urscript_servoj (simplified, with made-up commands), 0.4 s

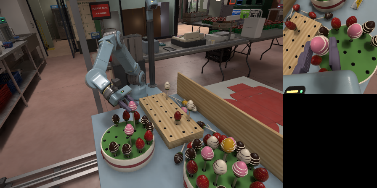R joints 45 31 18 84 41 65 62, 649 -210 200, 70 51 -50, 60 -80 1, 34. Torso joints 350. Base. Camera 1153 -314 556, -83 26 -50, 34 94 -7
servoj([0.7924, 0.5436, 0.3064, 1.4621, 0.7132, 1.1343, 1.0891])
rq_move(136)
set_torso([0.350])
set_base([0.000, 0.000, 0.0000])

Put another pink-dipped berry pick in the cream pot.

servoj([0.7962, 0.5546, 0.3097, 1.4803, 0.7305, 1.1171, 1.0653])
rq_move(139)
